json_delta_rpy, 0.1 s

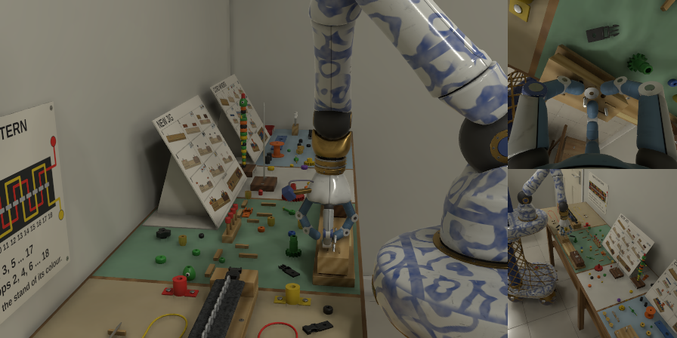R 308 -214 59, 2 -1 -100, 5 -100 1, 28, tips 0 -22 132, 19 11 132, -19 11 132. Base. Camera 294 818 503, 15 -95 -27, -99 -15 -1

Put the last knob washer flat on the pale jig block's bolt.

{"arm": {"grip": 0.14}}
